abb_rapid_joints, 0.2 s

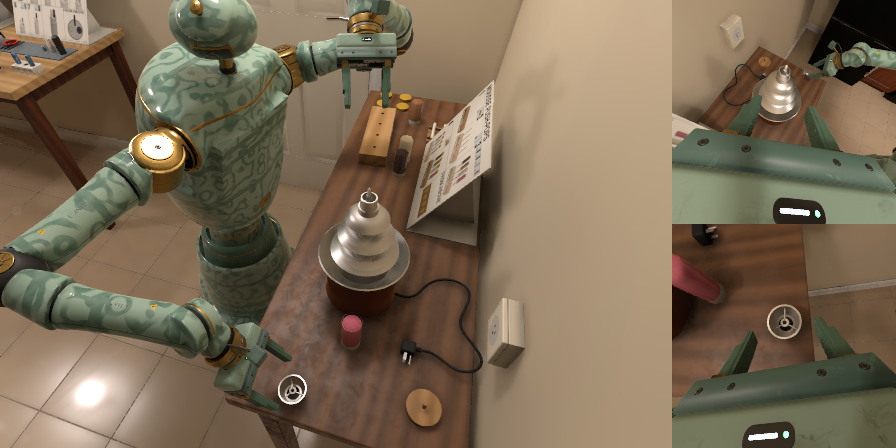R joints 78 93 -76 115 -112 50 -5, 507 -435 72, 55 17 -82, 30 -95 0, 80. L joints 120 30 -57 110 -112 92 1, 468 -6 423, 38 -67 -64, -87 -48 -1, 61. Torso joints 208. Base. Camera 721 -606 792, -31 59 -74, 88 47 0
T_ROB_R: MoveAbsJ [77.6,92.9,-76.2,115.3,-112.1,50.0,-5.0], vmax, fine, tool0;
T_ROB_R: g_MoveTo 80.0;
T_ROB_L: MoveAbsJ [119.5,29.7,-57.1,110.4,-112.1,91.5,0.7], vmax, fine, tool0;
T_ROB_L: g_MoveTo 60.6;
Set_torso [208.4];
Set_base [0.0,0.0,0.0];

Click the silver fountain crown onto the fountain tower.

T_ROB_R: MoveAbsJ [77.0,91.4,-76.6,114.4,-113.5,49.3,-3.8], vmax, fine, tool0;
T_ROB_L: MoveAbsJ [119.5,29.7,-57.1,110.3,-112.0,91.5,0.7], vmax, fine, tool0;
Set_base [0.1,-0.1,0.0];
